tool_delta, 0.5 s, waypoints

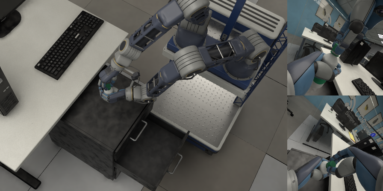R -51 1312 739, 0 100 -3, -88 -2 -48, 13, tips 12 26 104, 20 51 105, 5 52 105, -9 37 47. L -83 1374 761, -80 14 58, 59 1 81, 0, tips 13 -36 101, 18 -43 102, 3 -38 101, -10 -39 99. Camera 2233, 7 88 47, 100 -8 0

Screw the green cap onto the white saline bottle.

R500500501499499577487t504526489i497485494m500489495r500499501 L500500500t501485494i499510496m500501499r501502499
